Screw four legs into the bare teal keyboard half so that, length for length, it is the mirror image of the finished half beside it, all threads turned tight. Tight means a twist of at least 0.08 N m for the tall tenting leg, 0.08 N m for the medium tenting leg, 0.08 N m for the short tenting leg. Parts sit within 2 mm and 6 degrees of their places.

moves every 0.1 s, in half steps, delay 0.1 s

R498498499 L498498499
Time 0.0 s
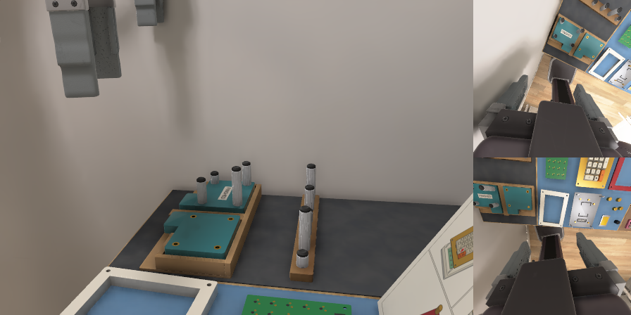C519 R464520361499600500506500400094e433401349 L466509438499600500506500400094e423396433

R498504499 L498504499
R498518499e502518501 L498518499e500518500
R498534499e500536500 L498534499e498536499
R498544499e498546499 L498544499e498544499
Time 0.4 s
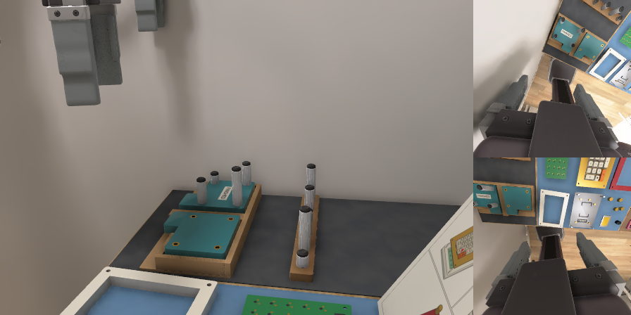C519 R464523361499600499506499400094e434403349 L466512438499600500506500400094e424398433

R498544499e500544500 L497544498e500544500
R496538500e497540498 L497538498e496540500
R496524500e494528499 L497522501e494528499
hold
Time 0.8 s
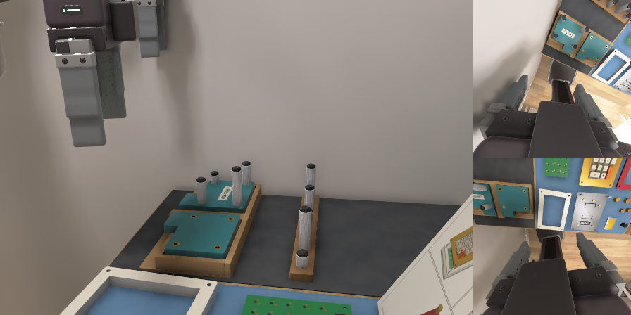C519 R464532361499600500506500400094e433413349 L466521438499600500506500400094e424407433

hold
hold
hold
hold
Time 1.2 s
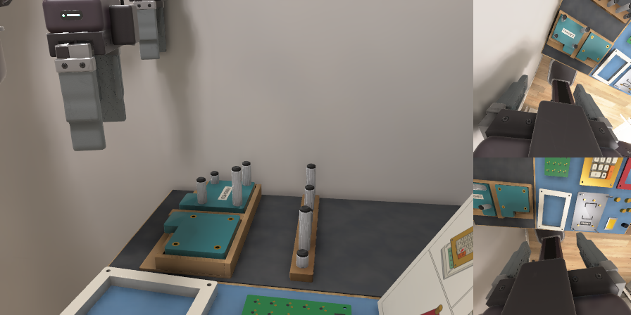C519 R464532361499600499506500400094e433414349 L466521438499600500506500400094e423409433

R495498481 L515512478500498500500
R489498462 L534528457500492500495
R488500447 L554542436501474498500
R489500439 L567550423501458498487
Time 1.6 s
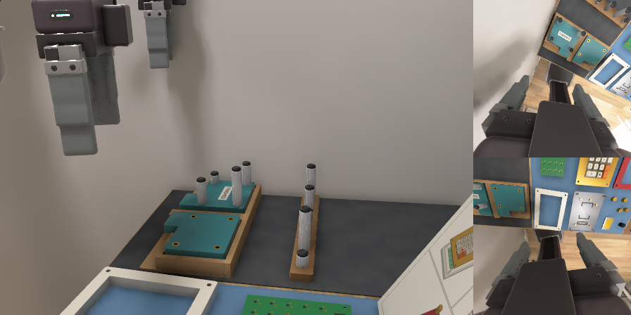C519 R463532356499600500506500400094e432413347 L471526432499600500511500401089e428411431

R486500435 L571554416498450499500
R485500432 L571556416498446499487
R485500434 L571556416499446497500
R484498438 L571556416499446497487
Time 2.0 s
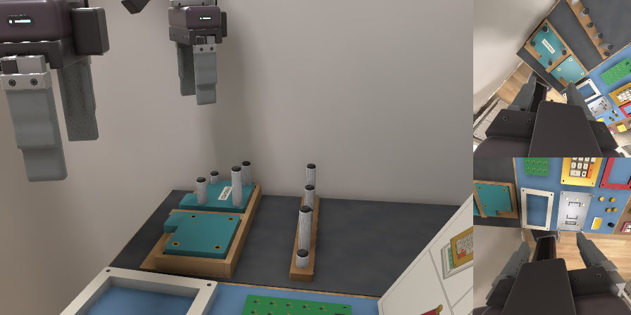C519 R461533342499600501506501400094e431412340 L486538415498600501546501411063e444422422

R485498446 L572556417497446496500
R489498455 L574556418497446496490
R493498475 L574556418497446496500
L572556417499446497500
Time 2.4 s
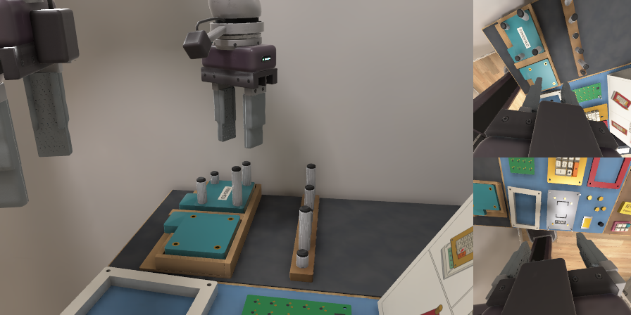C519 R458532331499600501505501400094e429411333 L502550397499600501577501436040e456438411

L571558419499446497500
L568562424497448496500
L551570442497458496500
L531576465499470497500
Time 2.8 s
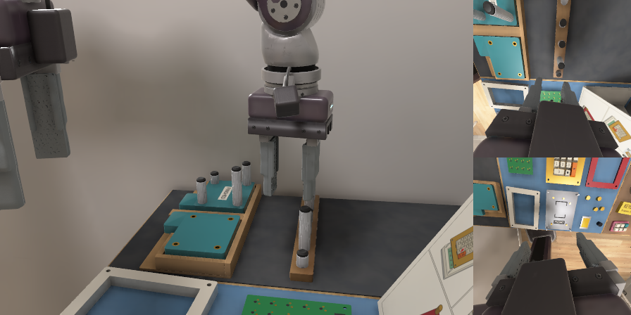C519 R458532331499600500506500400094e429411333 L517563381499600501595502470040e464461402

R497498501 L514566483499484497500
L505550496497494496500
L500526500
L499508502
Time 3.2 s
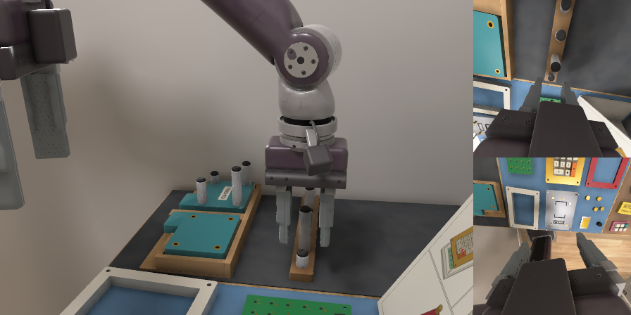C519 R458532331499600500506500400094e429411333 L520576378499600500598501480040e466479399

hold
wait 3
R496498503
L496496503
hold
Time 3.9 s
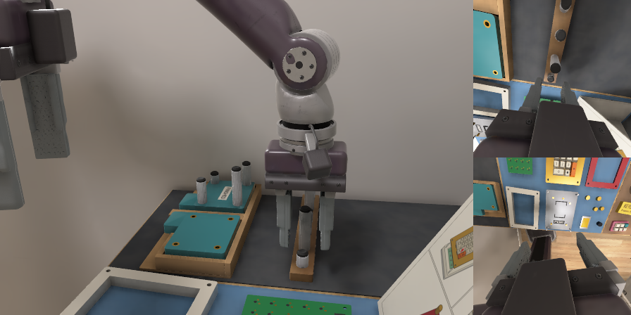C519 R458532331499600500506500400094e429411333 L520577377500600500598500480040e466480399

R498498503
hold
hold
R497498501 L497516505500500500494
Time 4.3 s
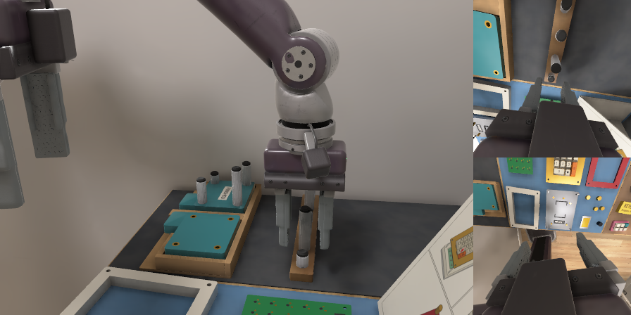C519 R458532331499600500506500400094e429411333 L520577378500600500598500480040e466479399

L496534507500500500487
L496536507
L498526503
L496514503
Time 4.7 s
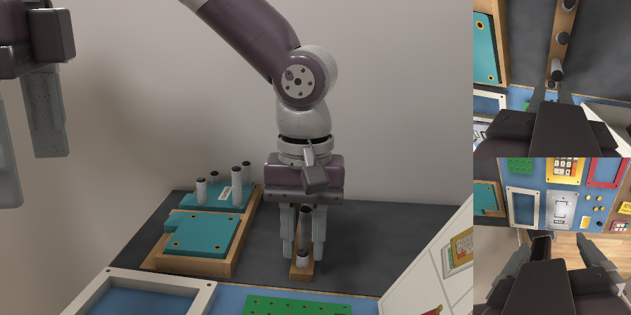C519 R458532331499600500506500400094e429411333 L519582378500600500598500480027e466484399

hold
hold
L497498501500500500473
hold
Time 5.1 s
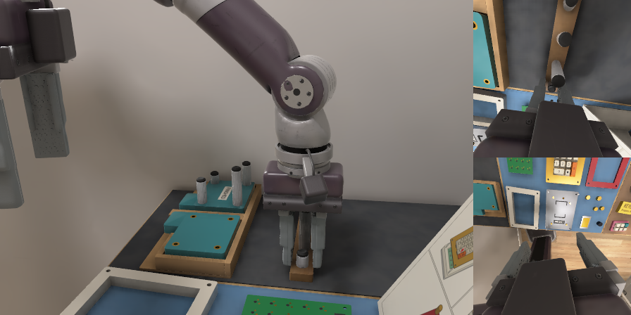C519 R458532331499600500506500400094e429411333 L519584379500600500598500480027e466486399

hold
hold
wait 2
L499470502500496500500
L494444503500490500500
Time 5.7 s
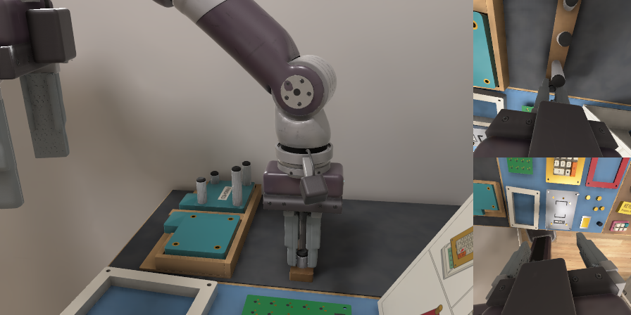C519 R458532331499600500506500400094e429411333 L519584379500600500598500480015e466486399

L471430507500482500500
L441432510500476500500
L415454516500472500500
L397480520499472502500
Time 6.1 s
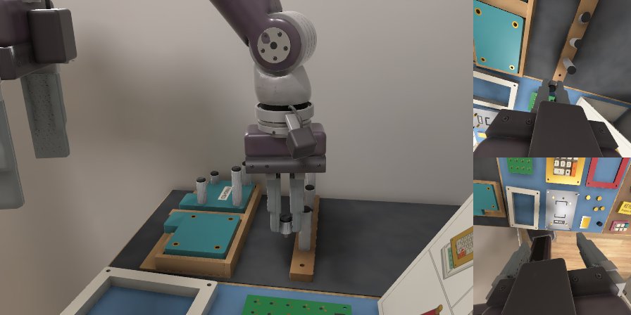C519 R458532331499600500506500400094e429411333 L512570380501600500600499494016e465467399

L391496521501472503500
L391500521501472503500
L397502520499474502500
L407502519499476502500
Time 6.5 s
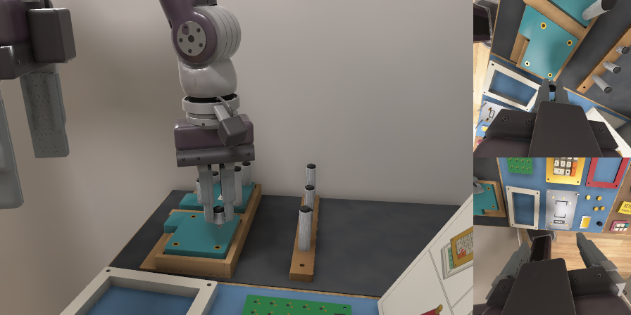C519 R458532331499600500506500400094e429411333 L489569384501600500599499515015e458452399

L429506515
L453512510502494501500
L476510505
hold
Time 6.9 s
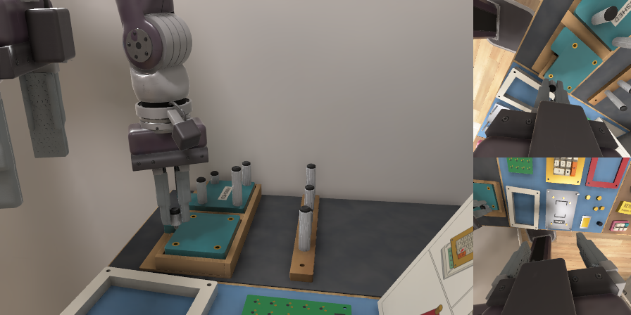C519 R458532331499600500506500400094e429411333 L477571386500600501597500524015e454448398

hold
L497498501
L497500501
L497512501
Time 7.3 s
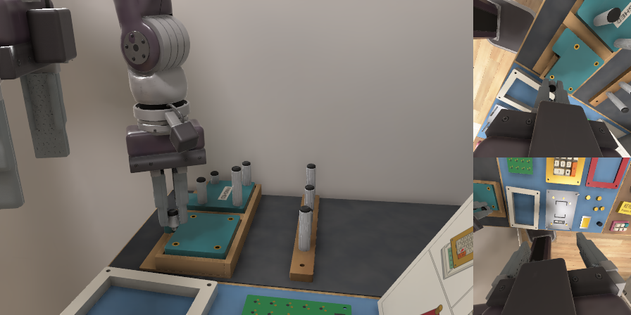C519 R458532331499600500506500400094e429411333 L476571386500600501597500524015e454448397

L499522502
L498524503
L498520503
L497514501
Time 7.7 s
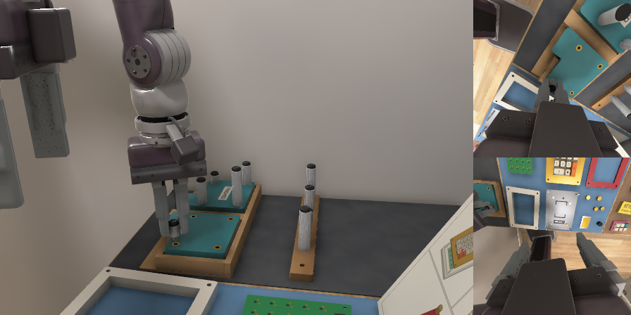C519 R458532331499600500506500400094e429411333 L476576387500600501597500524015e455451397

L497510501
L497510501
L497512501497508501500
L497512501499546502500
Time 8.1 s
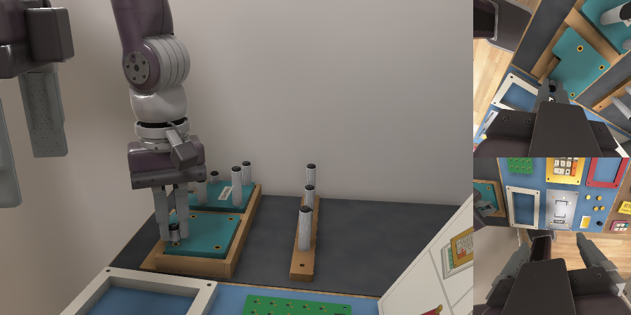C519 R458532331499600500506500400094e429411333 L476577386501600500597499523015e456453396

L498512503502588501500
L498510503502608501500
L498508503500612500500
L500506504500614500500
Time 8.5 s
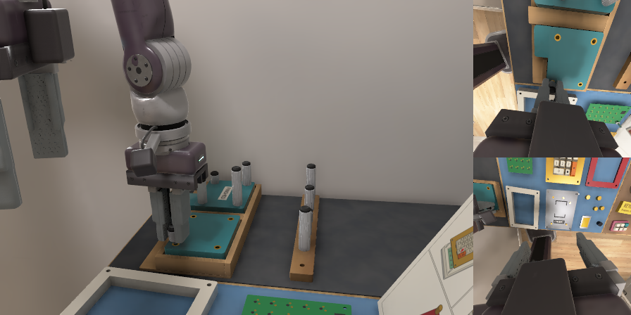C519 R458532331499600500506500400094e429411333 L476578386500600500592500462015e456454396

Re498500499 L501506503501614498500e509504496
L501506503501614498500
L499502502502614501500
L499498502500612500500
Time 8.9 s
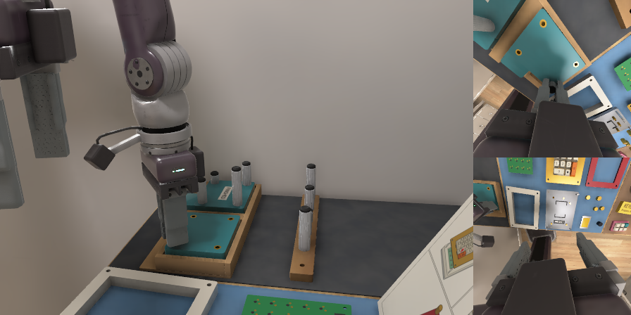C519 R458532331499600500506500400094e429411333 L476579386500600500533500406015e457454396

L497498501501612498500
L497498501501612498500
L497498501500612500500
L499498502503612499500
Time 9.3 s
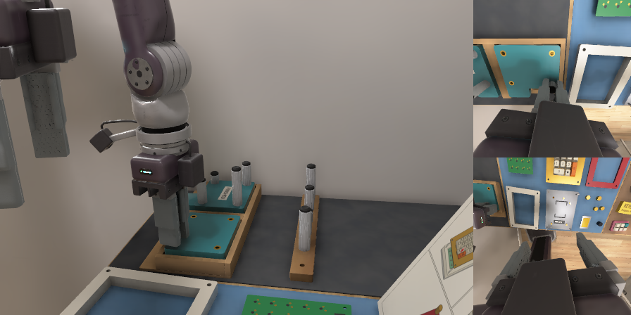C519 R458532331499600500506500400094e429411333 L476579386500600500453500412015e457454396

L499498502503612499500
L499498502501612498500
L499498502501612498500
L499498502503612499500
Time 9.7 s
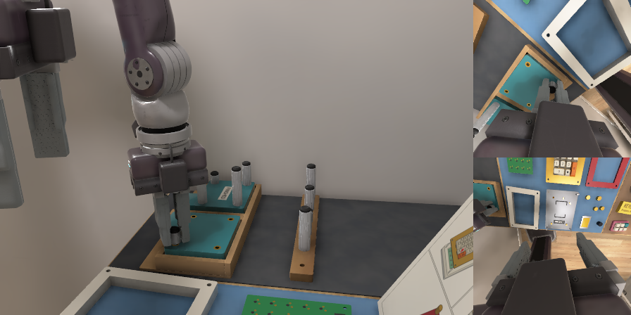C519 R458532331499600500506500400094e429411333 L476579386500600500403500476015e457454396

L497498501503612499500
L497498501501612498500
L497498501501612498500
L499498502501612498500
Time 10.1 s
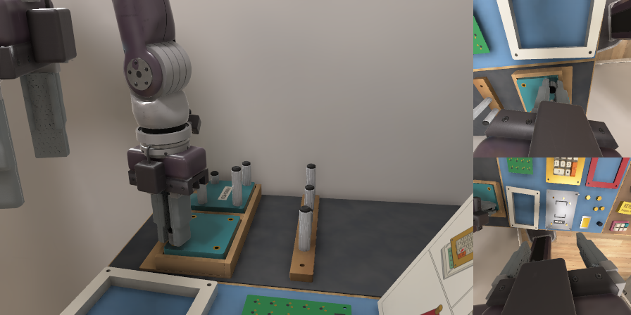C519 R458532331499600500506500400094e429411333 L476579386500600500417500555015e457454396

L499498502501612498500
L499498502503612499500
L499498502503606499500
L499498502500566500500
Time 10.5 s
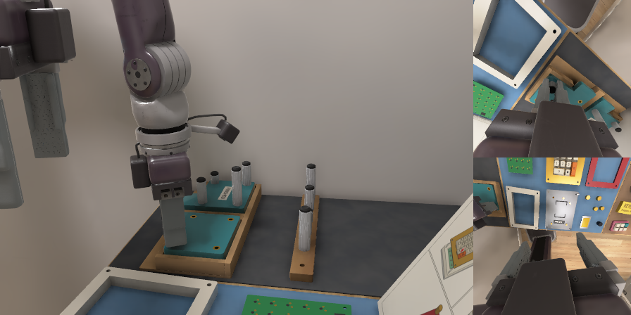C519 R458532331499600500506500400094e429411333 L476579386500600501484499599015e457454396

L499498502500524500500
hold
hold
L497498501499498502510
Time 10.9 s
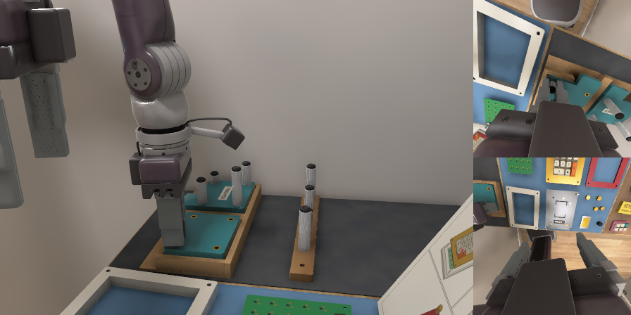C519 R458532331499600500506500400094e429411333 L476579386500600500504500600015e457454396

L497498501499488502500
L499498502500450500500
L499498502500412500500
L497498501498392499500
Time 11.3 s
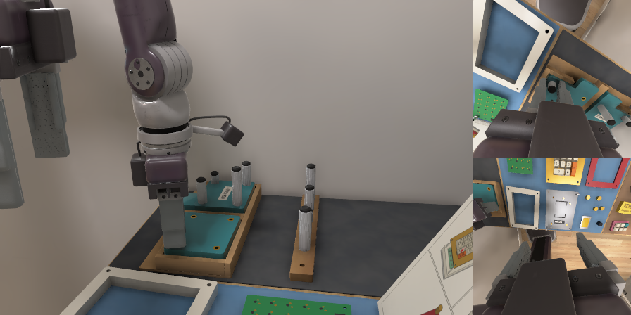C519 R458532331499600500506500400094e429411333 L476579386500600500479500598025e457454396

L496498503498388499500
L496498503500388500500
L499498502500388500500
L499498502500390500500
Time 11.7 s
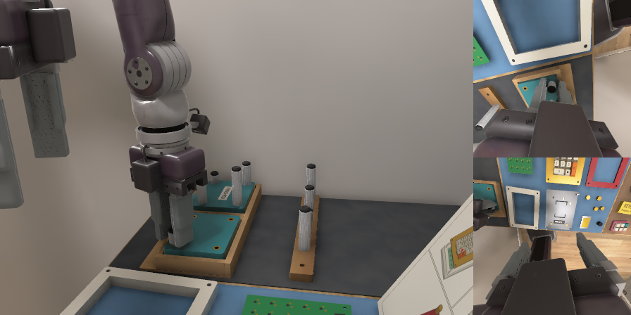C519 R458532331499600500506500400094e429411333 L476579387500600500414500551025e457454396

L497498501497388501500
L497498501497388501500
L497500501500388500500
L499500502500388500500
